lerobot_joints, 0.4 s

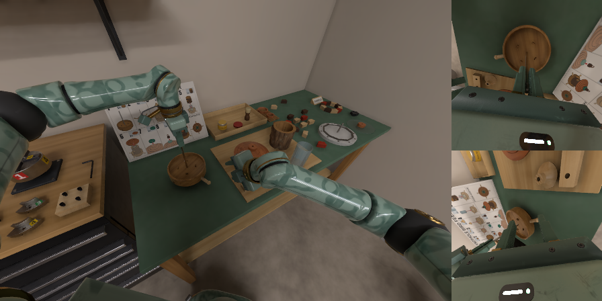R joints 62 22 -73 113 57 -79 -29, 479 54 135, 48 52 -71, -49 -51 -70, 46. L joints 101 45 -95 90 -120 106 144, 530 257 189, 0 -1 -100, 74 67 -1, 8. Torso joints 333. Base. Camera 150 16 553, 71 13 -70, 18 -98 0
{"right_j1.pos": 62.1, "right_j2.pos": 21.6, "right_j3.pos": -72.8, "right_j4.pos": 112.5, "right_j5.pos": 57.0, "right_j6.pos": -79.3, "right_j7.pos": -29.4, "right_grip.pos": 41, "left_j1.pos": 101.4, "left_j2.pos": 45.0, "left_j3.pos": -95.4, "left_j4.pos": 90.3, "left_j5.pos": -120.2, "left_j6.pos": 105.8, "left_j7.pos": 143.8, "left_grip.pos": 7, "t1.pos": 333.4, "forward.pos": 0.0, "left.pos": 0.0, "turn_left.pos": 0.0}

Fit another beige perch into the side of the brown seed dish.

{"right_j1.pos": 70.0, "right_j2.pos": 36.9, "right_j3.pos": -83.2, "right_j4.pos": 124.4, "right_j5.pos": 49.5, "right_j6.pos": -75.2, "right_j7.pos": -66.8, "right_grip.pos": 41, "left_j1.pos": 103.0, "left_j2.pos": 44.9, "left_j3.pos": -96.9, "left_j4.pos": 90.4, "left_j5.pos": -118.8, "left_j6.pos": 105.2, "left_j7.pos": 129.5, "left_grip.pos": 0, "t1.pos": 333.8, "forward.pos": 0.1, "left.pos": 0.1, "turn_left.pos": 0.0}
